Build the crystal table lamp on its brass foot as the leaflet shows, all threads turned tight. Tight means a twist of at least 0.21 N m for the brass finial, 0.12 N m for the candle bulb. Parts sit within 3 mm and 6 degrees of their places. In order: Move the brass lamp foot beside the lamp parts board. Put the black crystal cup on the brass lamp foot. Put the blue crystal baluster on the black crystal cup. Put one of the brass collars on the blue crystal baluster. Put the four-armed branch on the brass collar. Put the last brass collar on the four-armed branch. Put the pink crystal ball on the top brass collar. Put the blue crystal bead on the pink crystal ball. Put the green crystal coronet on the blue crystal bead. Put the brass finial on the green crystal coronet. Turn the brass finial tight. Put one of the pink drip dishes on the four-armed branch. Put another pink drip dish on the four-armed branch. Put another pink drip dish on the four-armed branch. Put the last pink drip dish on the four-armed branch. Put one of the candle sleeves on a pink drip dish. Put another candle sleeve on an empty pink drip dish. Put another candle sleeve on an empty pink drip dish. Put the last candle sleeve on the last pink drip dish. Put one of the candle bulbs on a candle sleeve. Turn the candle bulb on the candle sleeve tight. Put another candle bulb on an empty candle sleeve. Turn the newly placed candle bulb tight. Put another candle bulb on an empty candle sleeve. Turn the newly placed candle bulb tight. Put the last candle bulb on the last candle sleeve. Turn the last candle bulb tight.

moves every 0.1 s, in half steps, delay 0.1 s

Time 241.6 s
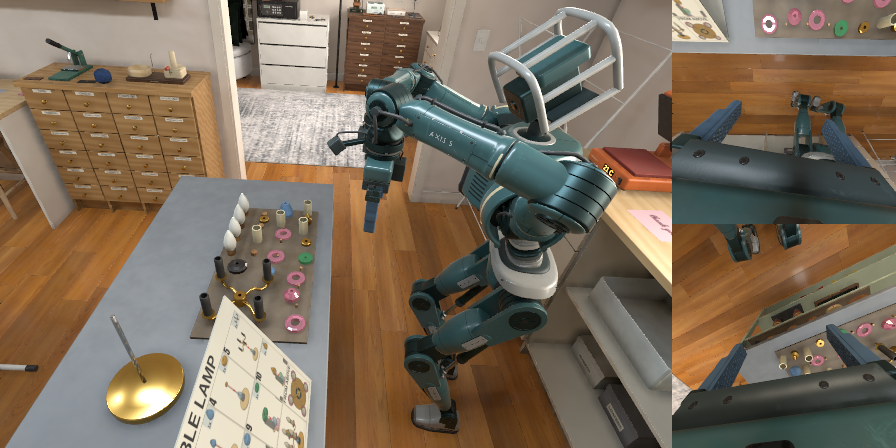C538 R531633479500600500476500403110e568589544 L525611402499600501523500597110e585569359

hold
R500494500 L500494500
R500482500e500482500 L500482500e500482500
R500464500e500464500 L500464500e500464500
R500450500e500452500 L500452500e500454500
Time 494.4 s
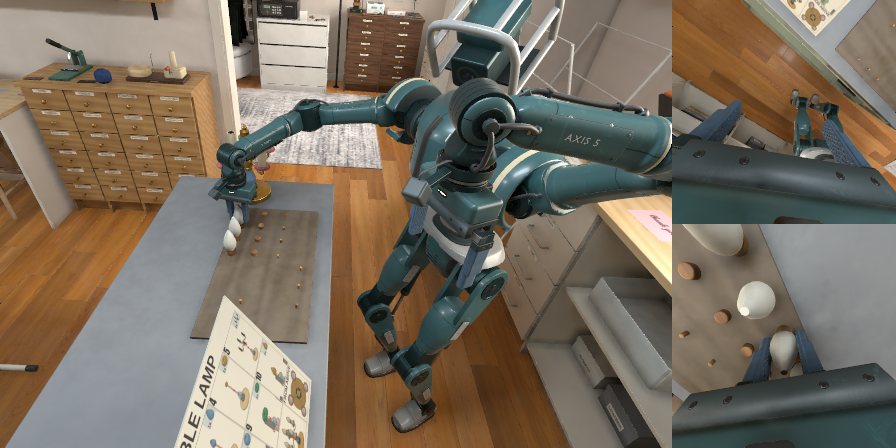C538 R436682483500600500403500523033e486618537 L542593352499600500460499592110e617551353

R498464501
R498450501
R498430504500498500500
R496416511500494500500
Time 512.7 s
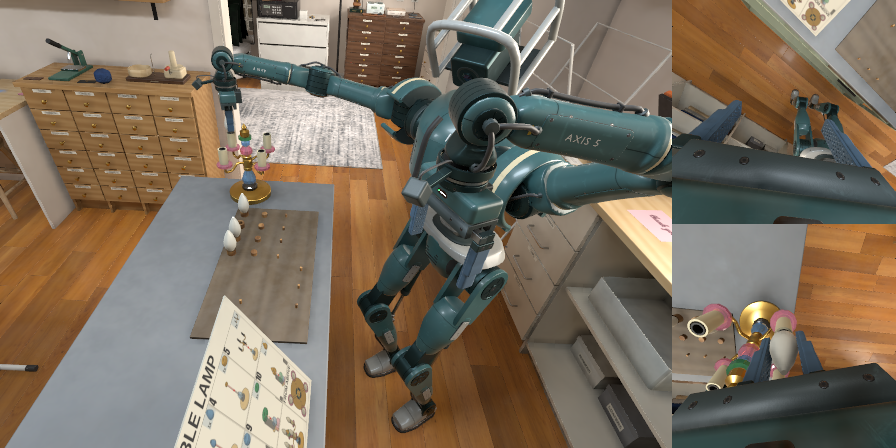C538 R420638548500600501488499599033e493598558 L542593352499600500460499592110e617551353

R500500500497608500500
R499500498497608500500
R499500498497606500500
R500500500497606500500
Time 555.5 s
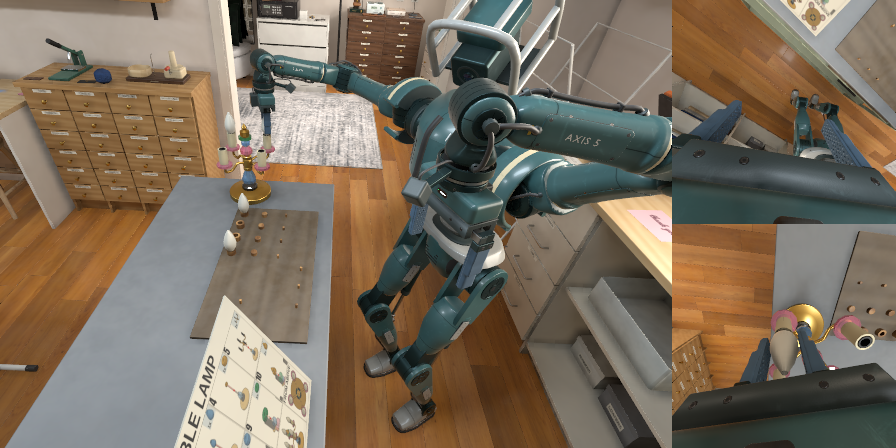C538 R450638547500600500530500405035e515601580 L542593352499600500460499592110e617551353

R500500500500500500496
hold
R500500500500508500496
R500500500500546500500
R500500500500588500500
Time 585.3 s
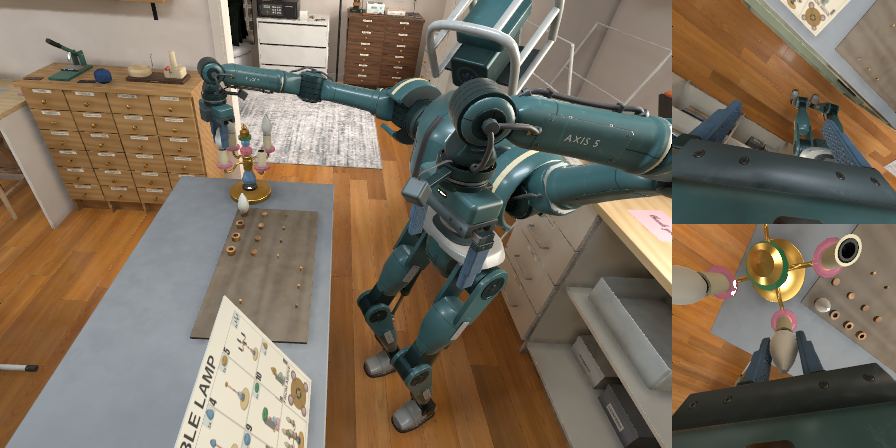C538 R420638518500600500572500431033e487598546 L542593352499600500460499592110e617551353

R500500500500500500509
hold
hold
R500500500500492500500
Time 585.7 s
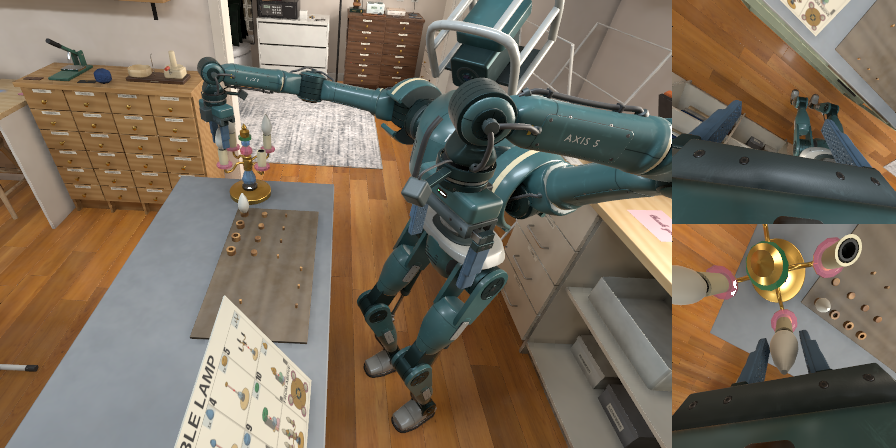C538 R420638518500600500572500431042e487598546 L542593352499600500460499592110e617551353

R500500500500454500500
R500500500498414501500
R500500500498394501500
R501500502501388502500
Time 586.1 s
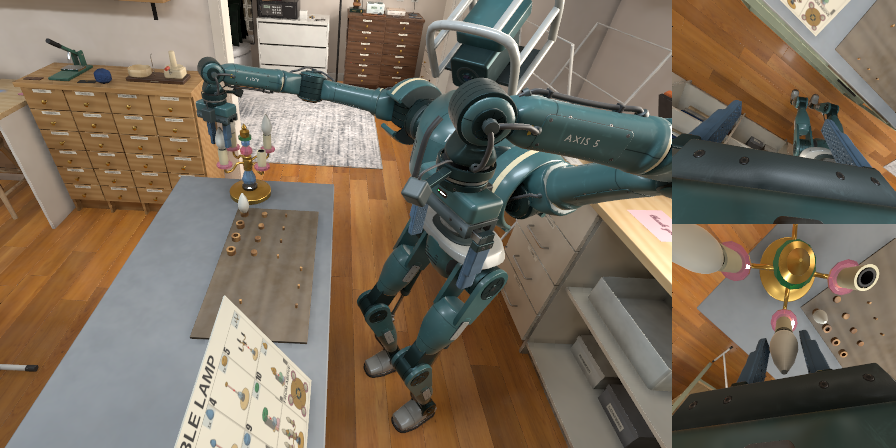C538 R420638518500600500597500475042e487598546 L542593352499600500460499592110e617551353

R500500500501388502500
R500500500500388500500
R500500500500388500500
R500500500500388500500
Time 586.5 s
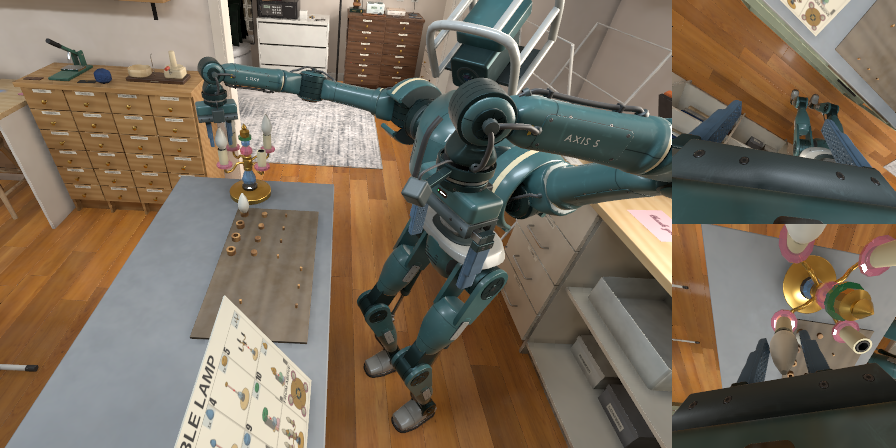C538 R420638518500600500584500554042e487598546 L542593352499600500460499592110e617551353

R500500500501388502500
R500500500501388502500
R500500500500388500500
R500500500500388500500
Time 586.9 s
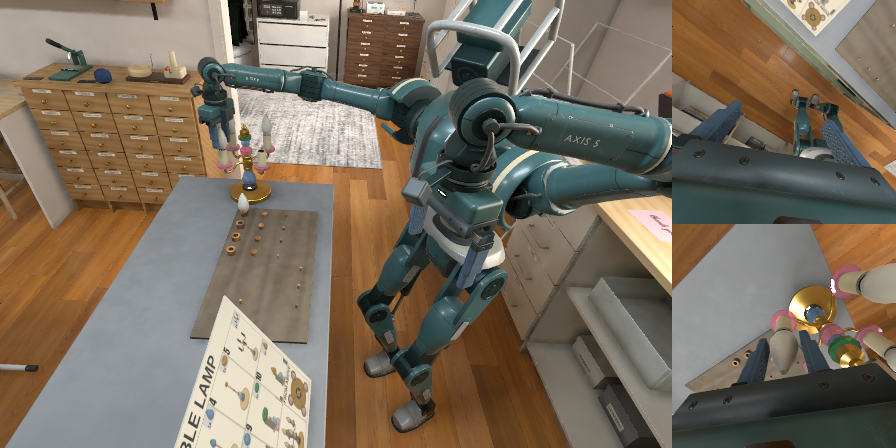C538 R420638518500600500519500598042e487598546 L542593352499600500460499592110e617551353

R500500500498388501500
R500500500498388501500
R500500500500386500500
R500500500500388500500
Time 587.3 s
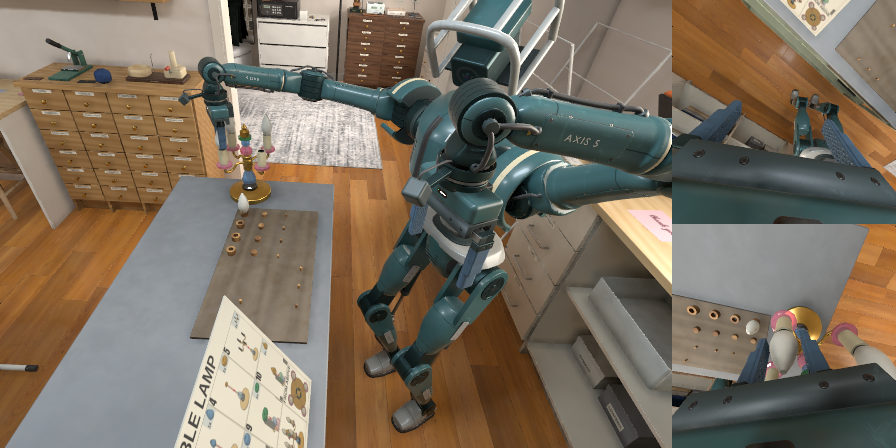C538 R420638518500600500441500581042e487598547 L542593352499600500460499592110e617551353

R500500500500388500500
R500500500501388502500
R500500500501388502500
R500500500500388500500
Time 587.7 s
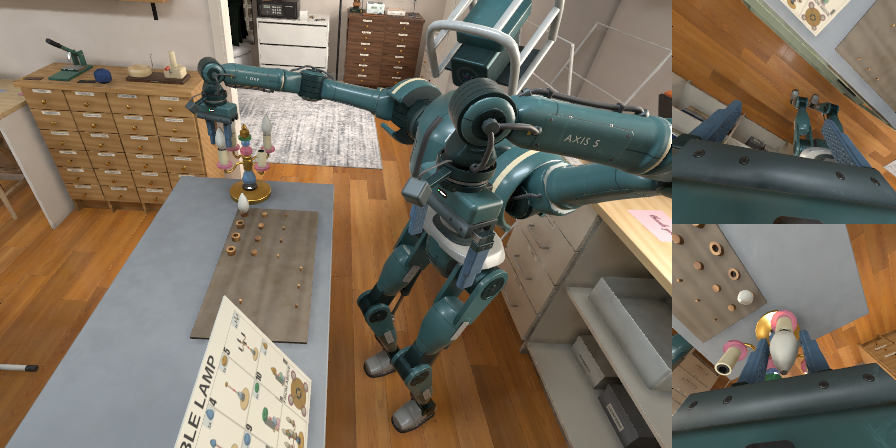C538 R420638518500600500401500513042e487597547 L542593352499600500460499592110e617551353

R500500500500388500500
R500500500500388500500
R500500500500388500500
R500500500500388500500
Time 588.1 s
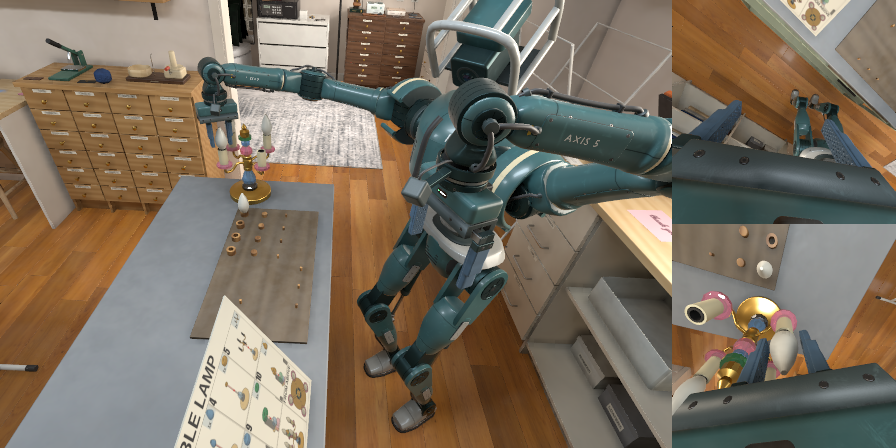C538 R420638518500600500422500437042e487597547 L542593352499600500460499592110e617551353

R500500500500386500500
R500500500500386500500
R500500500500388500500
R500500500498396501500
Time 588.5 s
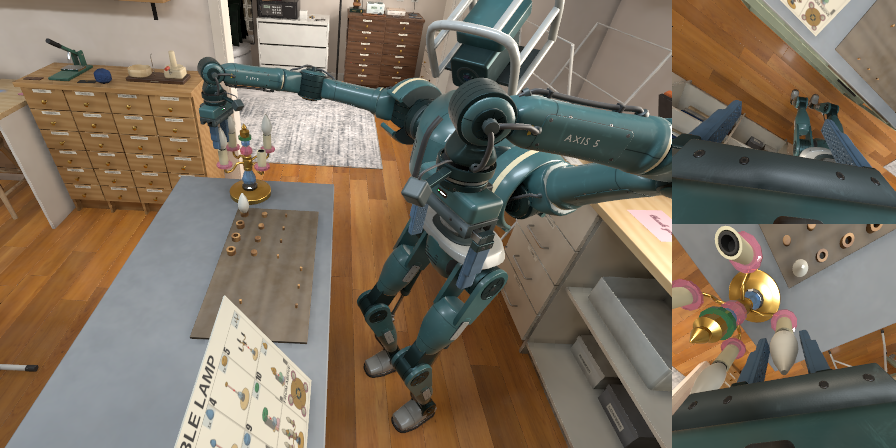C538 R420638518500600500493500400042e487597547 L542593352499600500460499592110e617551353

R500500500500434500500
R500500500500474500500
hold
R500500500500500500496
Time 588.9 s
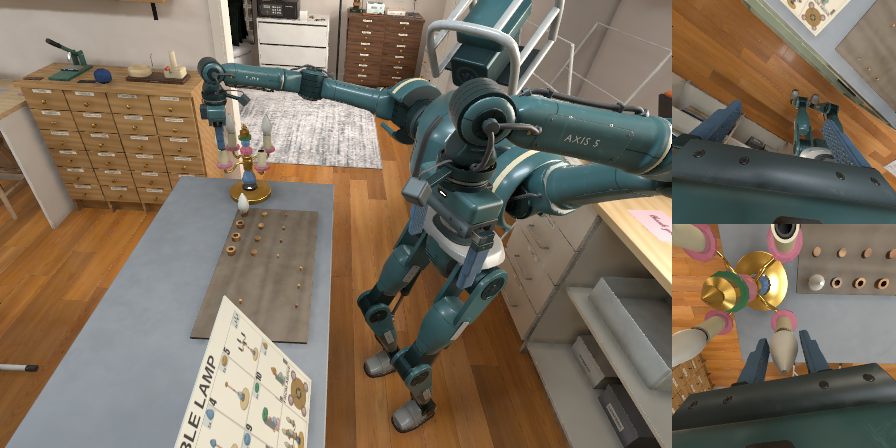C538 R420638518500600500523500403042e487597547 L542593352499600500460499592110e617551353

hold
R500500500500500500496
hold
R500500500500500500496
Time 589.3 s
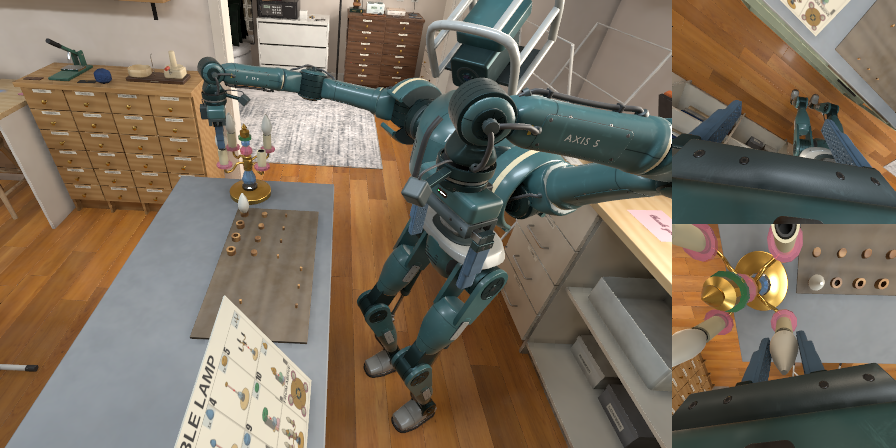C538 R420638518500600500523500403034e487597547 L542593352499600500460499592110e617551353

hold
R500500500500508500496
R500500500500544500500e501494502
R500500500500582500500
R500500500500602500500
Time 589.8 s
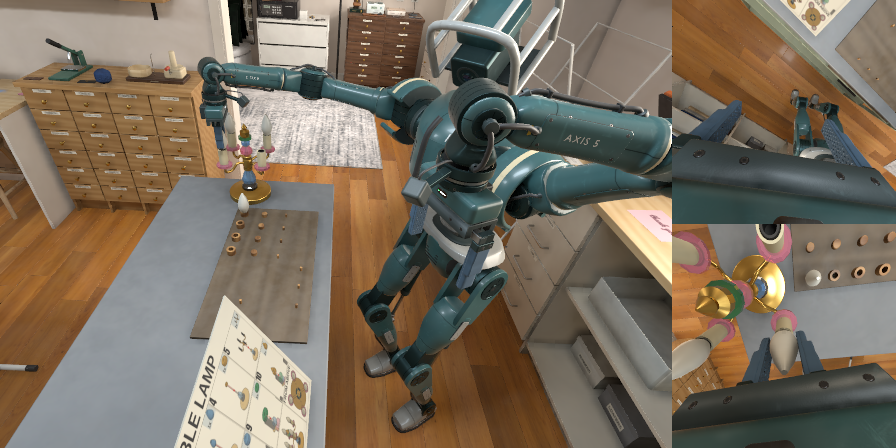C538 R420638518500600500492500400033e487596547 L542593352499600500460499592110e617551353

R500500500500606500500
R500500500500608500500
R500500500499606498500
R500500500499608498500
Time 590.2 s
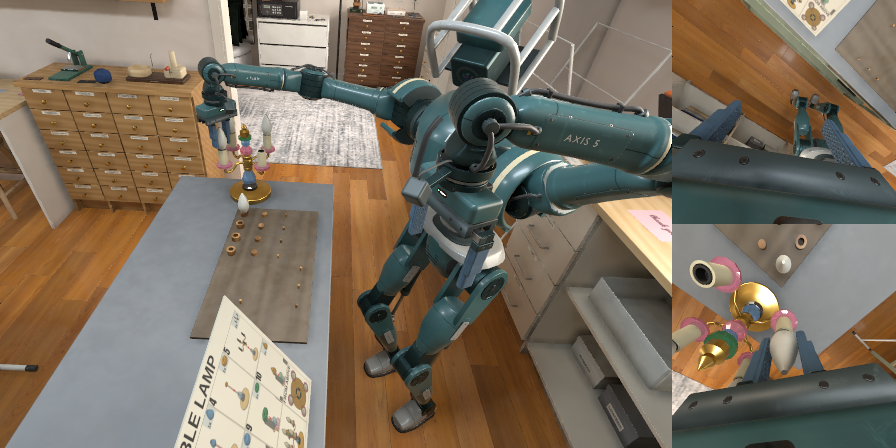C538 R420638518500600500425500434033e487597547 L542593352499600500460499592110e617551353

R500500500500608500500
R500500500500608500500
R500500500500608500500
R500500500499608498500
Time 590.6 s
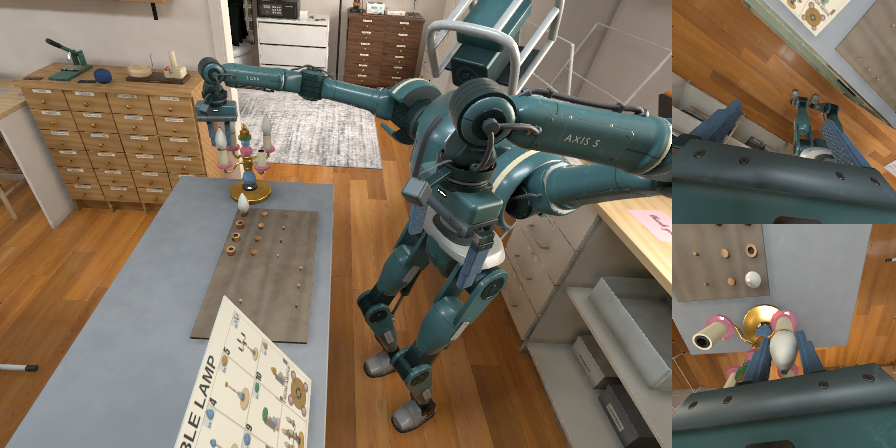C538 R420638518500600500400500506033e487597547 L542593352499600500460499592110e617551353

R500500500499608498500
R500500500500608497500
R500500500500608497500
R500500500499608498500
